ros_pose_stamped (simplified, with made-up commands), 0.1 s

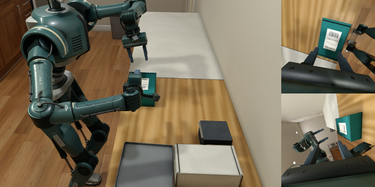R 429 -193 1075, -8 98 -18, 1 -18 -98, 60. L 399 24 1066, 21 3 -98, -97 -9 -21, 60. Base. Camera 607 -1213 1673, -13 83 -54, 99 16 0
right_pose: {position: {x: 0.4288, y: -0.1931, z: 1.0748}, orientation: {x: -0.766, y: -0.030, z: 0.025, w: 0.641}}
right_gripper: {position: 0.0603}
left_pose: {position: {x: 0.3992, y: 0.0235, z: 1.0661}, orientation: {x: -0.735, y: 0.670, z: -0.068, w: 0.080}}
left_gripper: {position: 0.0603}
base: {forward: 0.0000, left: 0.0000, turn_left: 0.000}

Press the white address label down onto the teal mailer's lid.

finished: true
